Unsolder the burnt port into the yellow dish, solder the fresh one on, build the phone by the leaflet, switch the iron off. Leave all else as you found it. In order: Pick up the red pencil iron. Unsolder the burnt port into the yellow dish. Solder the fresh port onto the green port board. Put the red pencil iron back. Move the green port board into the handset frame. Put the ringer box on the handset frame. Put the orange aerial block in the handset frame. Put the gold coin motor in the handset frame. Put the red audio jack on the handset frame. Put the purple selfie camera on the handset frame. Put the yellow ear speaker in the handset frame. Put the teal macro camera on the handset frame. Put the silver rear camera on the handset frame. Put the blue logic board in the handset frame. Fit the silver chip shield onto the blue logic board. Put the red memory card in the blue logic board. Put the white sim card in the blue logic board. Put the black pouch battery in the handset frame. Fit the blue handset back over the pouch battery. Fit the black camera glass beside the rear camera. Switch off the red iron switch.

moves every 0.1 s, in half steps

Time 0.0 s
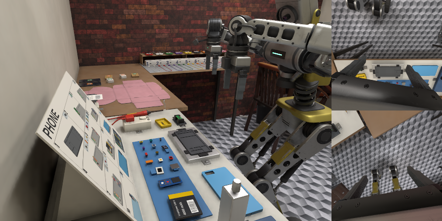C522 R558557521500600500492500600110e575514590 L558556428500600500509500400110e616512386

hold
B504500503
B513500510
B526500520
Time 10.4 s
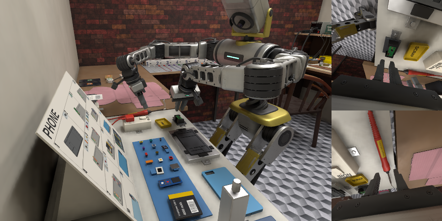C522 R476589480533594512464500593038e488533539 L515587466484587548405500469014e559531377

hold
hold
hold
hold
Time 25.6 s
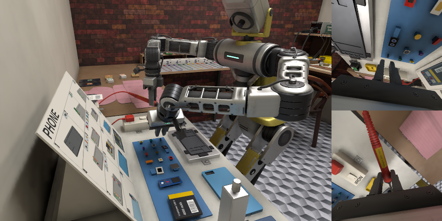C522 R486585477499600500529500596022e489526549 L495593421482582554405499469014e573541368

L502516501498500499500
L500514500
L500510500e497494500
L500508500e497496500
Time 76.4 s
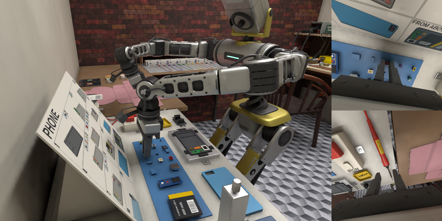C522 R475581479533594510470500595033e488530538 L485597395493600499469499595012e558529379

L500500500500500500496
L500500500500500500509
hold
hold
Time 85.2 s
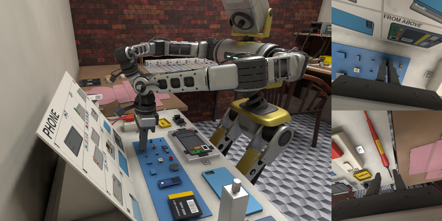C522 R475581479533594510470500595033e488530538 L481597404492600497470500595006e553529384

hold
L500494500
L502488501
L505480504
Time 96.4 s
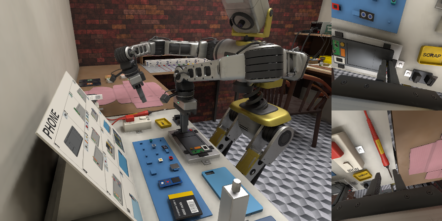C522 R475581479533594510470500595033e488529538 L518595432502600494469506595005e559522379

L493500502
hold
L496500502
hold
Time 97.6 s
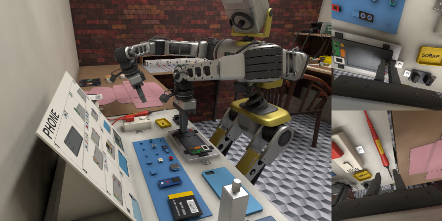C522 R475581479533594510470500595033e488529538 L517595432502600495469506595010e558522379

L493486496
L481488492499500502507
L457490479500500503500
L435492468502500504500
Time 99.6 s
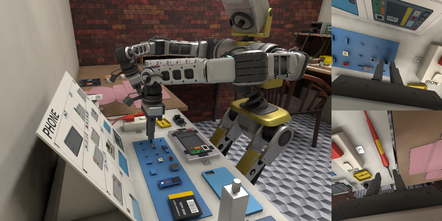C522 R475581479533594510470500595033e488529538 L486594417494600497469501595017e552525385

L500516500
L500512500
L500510500
L498508499
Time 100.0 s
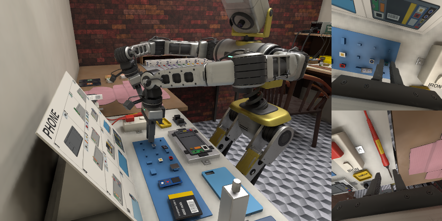C522 R475581479533594510469500595033e488529538 L486596416494600497469501595017e552527385

hold
hold
L500500500500500500497
L500500500500500500496
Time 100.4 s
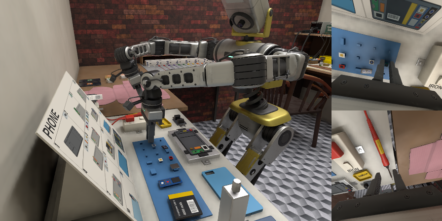C522 R475581479533594510470500595033e488529538 L486597416494600497469501595013e552527385

hold
L500500500500500500497
hold
L500500500500500500497
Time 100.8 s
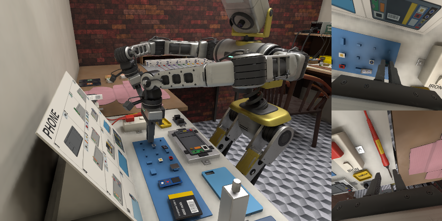C522 R475581479533594510470500595033e488529538 L486597416494600497469501595008e552527385

hold
hold
hold
hold
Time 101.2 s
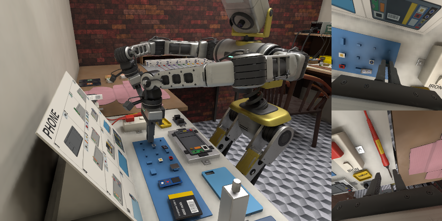C522 R475581479533594510470500595033e488529538 L486597416494600497469501595008e552527385

L500494500
L503488500
L504480501
L512480505
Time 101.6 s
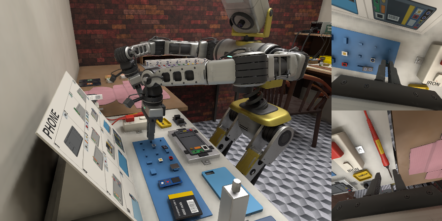C522 R475581479533594510470500595033e488529538 L487594416494600497469501595008e553526384

L534484519498500499500
L559492529497500495500e517478486
L577496537497500492500
L584498543497500492500
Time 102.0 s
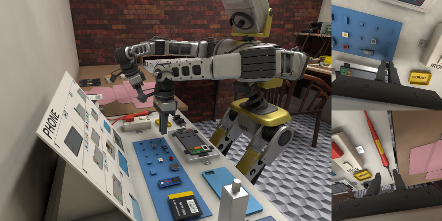C522 R475581479533594510470500595033e488529538 L500592423497600495469504595008e556522382

L581500540497500492500
L571500534497500492500
L550500524
L532500514500500497500e503492500
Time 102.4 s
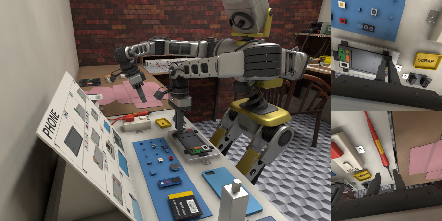C522 R475581479533594510470500595033e488529538 L513592430501600493469507595008e558521380

L516500506500500497500
hold
hold
L499500502
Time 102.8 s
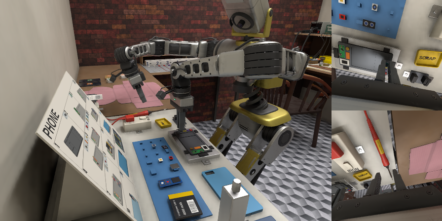C522 R475581479533594510469500595033e488529538 L515592430502600493469507595008e558520380

hold
hold
hold
hold
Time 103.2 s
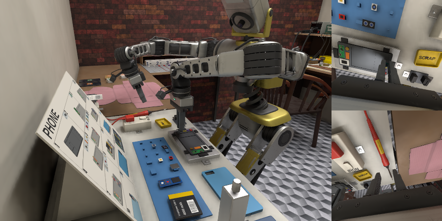C522 R475581479533594510469500595033e488529538 L515592430502600493469507595008e558520380

hold
hold
hold
L500508500
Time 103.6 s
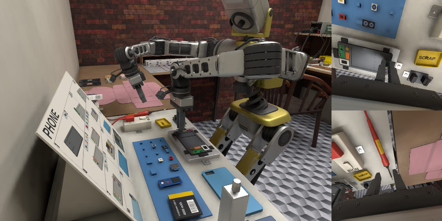C522 R475581479533594510470500595033e488529538 L515592430502600493470507595008e558520380

L500514500501498498500
L500514500
L500510500
L500506500
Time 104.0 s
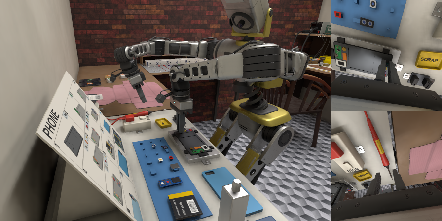C522 R475581479533594510470500595033e488529538 L515595430503600494469507595008e558522380

L500504500
L499504502
hold
L496500502
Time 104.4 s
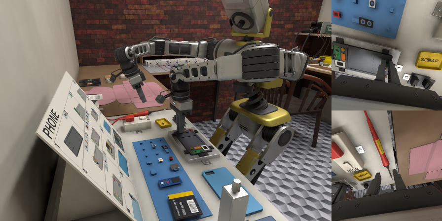C522 R475581479533594510470500595033e488529538 L514595431503600494469507595008e557522380

L496502502
hold
hold
hold
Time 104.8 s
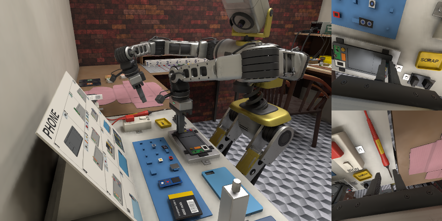C522 R475581479533594510469500595033e488529538 L514595431503600493469507595008e557522380

L499502502499500502506
hold
L497502503502500501500
hold
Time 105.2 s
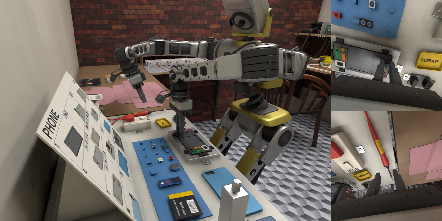C522 R475581479533594510470500595033e488529538 L514595431503600493469507595014e557522381

hold
hold
L499496502
L497490500
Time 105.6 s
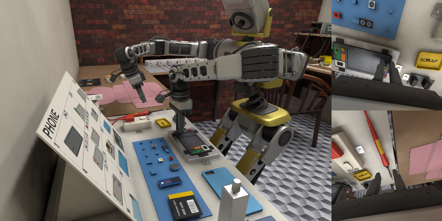C522 R475581479533594510470500595033e488529538 L514595431503600494469507595014e557522380

L494486495
L486486485500500503504
L468488467502500504500
L448492450503500505500
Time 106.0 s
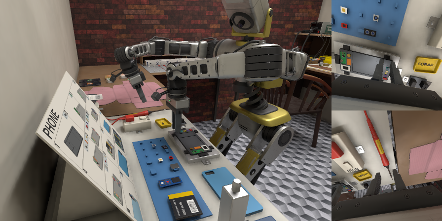C522 R475581479533594510470500595033e488529538 L510592427501600494469506595018e558521380

L435496437503500505500e505506494
L428494431503500508500e503502497
L431494433503500508500
L440496441502502507500
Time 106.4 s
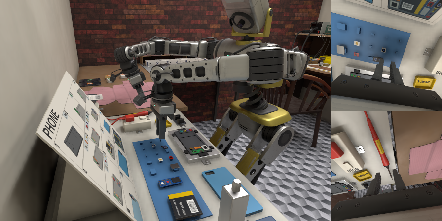C522 R475581479533594510469500595033e488529538 L494591412496600497468501595018e559523379

L457496458500502506500
L474496475500500506500
L488498490
hold
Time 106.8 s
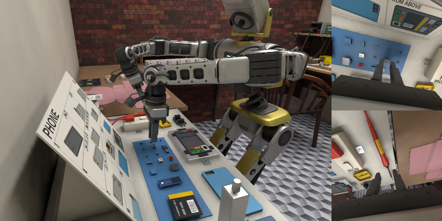C522 R475581479533594510469500595033e488529538 L489590407493600498469500595018e558524379

hold
hold
hold
hold
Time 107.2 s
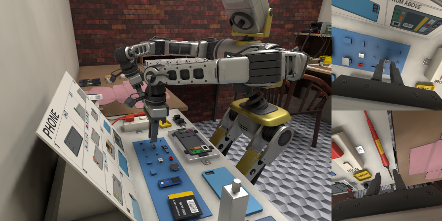C522 R475581479533594510470500595033e488529538 L489590407493600498469500595018e558524379

hold
hold
L500508500
L500516500
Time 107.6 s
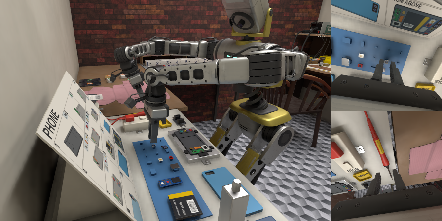C522 R475581479533594510470500595033e488529538 L489591407493600498469500595018e558524379

L500522500
L500520500
L500516500
L500512500
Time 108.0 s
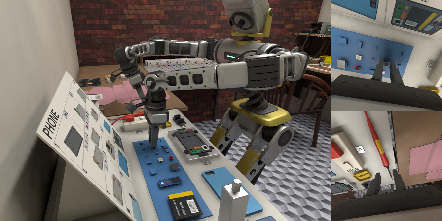C522 R475581479533594510469500595033e488529538 L489595407493600497469500595018e558526379

L500510500
L500508500
hold
hold
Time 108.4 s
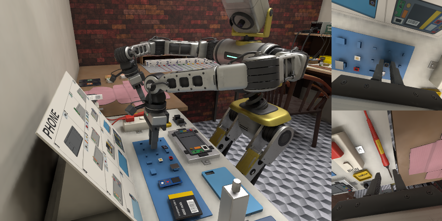C522 R475581479533594510469500595033e488529538 L489597407493600498469500595018e558527379

L500500500500500500497
L500500500500500500496
hold
L500500500500500500497
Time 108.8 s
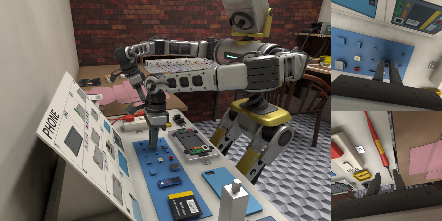C522 R475581479533594510470500595033e488529538 L489597407493600498469500595012e558527379

hold
L500500500500500500497
hold
hold
